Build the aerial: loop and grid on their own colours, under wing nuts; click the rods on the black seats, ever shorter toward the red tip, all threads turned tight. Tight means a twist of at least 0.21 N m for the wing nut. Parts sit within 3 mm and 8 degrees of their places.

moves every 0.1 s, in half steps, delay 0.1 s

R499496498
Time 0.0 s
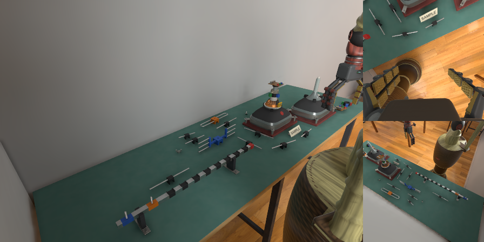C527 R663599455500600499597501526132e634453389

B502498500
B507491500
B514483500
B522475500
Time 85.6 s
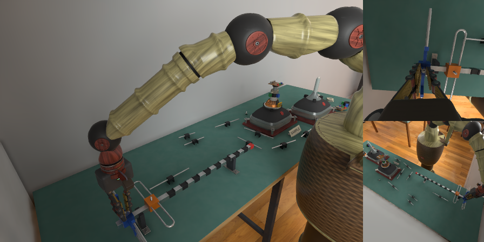C527 R452640370501600500572499570016e542516381

hold
R506494501499504502500
hold
hold
R506494501499504502522
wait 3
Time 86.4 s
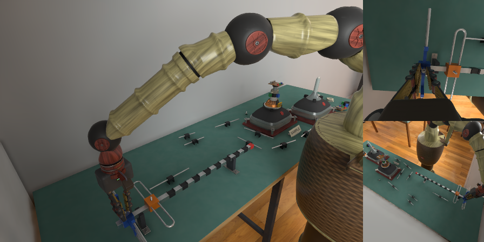C527 R452640370501600501572499569017e542516381

R504496500
R503498499499500502500
hold
hold
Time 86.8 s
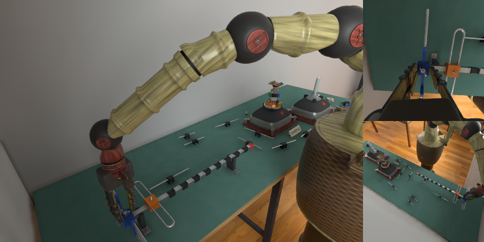C527 R452640370500600500573500568038e543515381

hold
hold
hold
R503486499
R504472500
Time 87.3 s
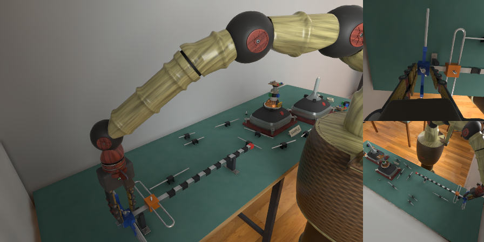C527 R452639370500600500573500568038e543515381

R511452509500502500500
R521442522500504500500
R536452545500506500500
R551472566500510500500
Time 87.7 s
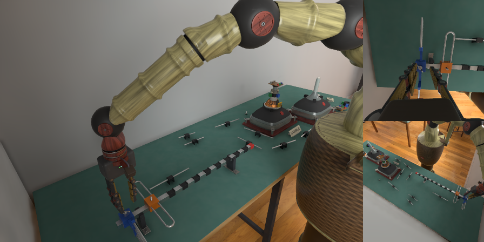C527 R456629376499600500575501566038e547504384

R563490581501512498500
R567494586501514498500
R568498588501514498500
R568496588500514500500
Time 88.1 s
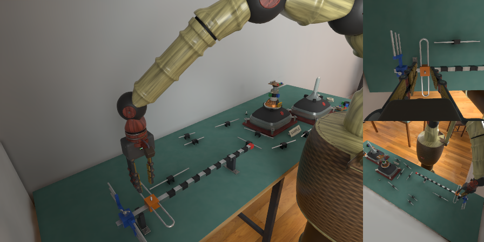C527 R469629394500600500581500558038e553493394

R568496588500514500500
R568496588501512498500
R568496588501512498500
R568496588501514498500
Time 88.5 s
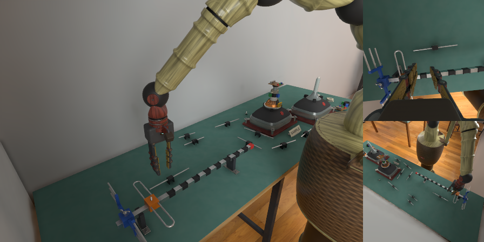C527 R484628414499600499587501550038e560485405

R568496588501514498500
R568496588501514498496
R569496587501514498500
R569498587503514499500
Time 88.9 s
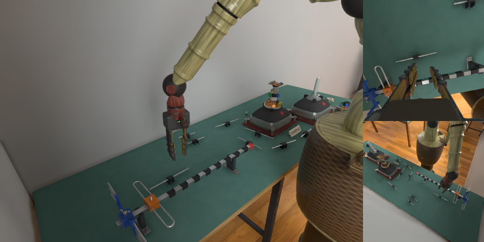C527 R498628434500600499592501540038e567480416

R568496588503512499500
R568496588501512498500
R568496588501514498500
R566496587500514500500
